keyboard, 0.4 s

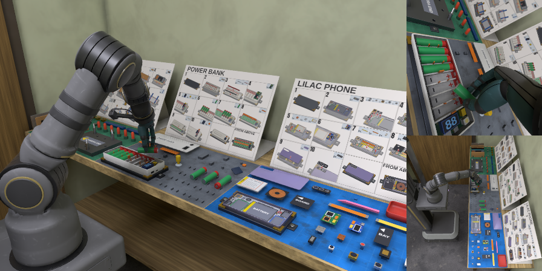R -186 424 970, 1 99 -14, 14 14 98, 13, tips 13 25 104, 18 51 105, 3 52 105. Base. Camera 494, -1 37 93, 100 2 0

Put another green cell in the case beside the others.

> a39 f10 w11 i5 q36 j1 x13
